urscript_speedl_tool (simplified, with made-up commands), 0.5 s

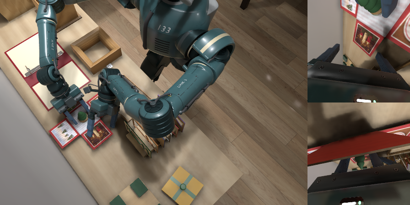R -294 955 369, 39 82 -42, 74 -1 67, 56. L -203 933 309, -23 70 -68, 55 67 51, 110. Base. Camera 993, -1 91 41, 100 1 0

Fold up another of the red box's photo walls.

right: speedl(in_tool([0.006, 0.001, 0.017, 0.00, -0.01, 0.00]), a=5)
right: rq_move(125)
left: speedl(in_tool([0.005, -0.018, 0.018, 0.00, 0.06, 0.00]), a=5)
left: rq_move(0)
set_base([0.000, 0.000, 0.000])
